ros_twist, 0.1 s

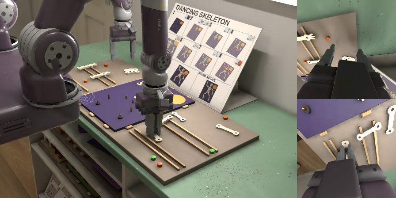R 346 -197 30, 0 0 -100, 98 -21 0, 12. L 559 287 58, -1 0 -100, 94 -34 -1, 71. Base. Camera -231 -925 610, 54 71 -46, 80 -60 2

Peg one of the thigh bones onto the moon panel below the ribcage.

right_twist: {linear: {x: 0.000, y: 0.005, z: 0.039}, angular: {x: 0.00, y: 0.00, z: 0.00}}
right_gripper: {position: 0.000}
left_twist: {linear: {x: 0.000, y: 0.000, z: 0.000}, angular: {x: 0.00, y: 0.00, z: 0.00}}
left_gripper: {position: 0.071}
cmd_vel: {linear: {x: 0.000, y: 0.000}, angular: {z: 0.00}}
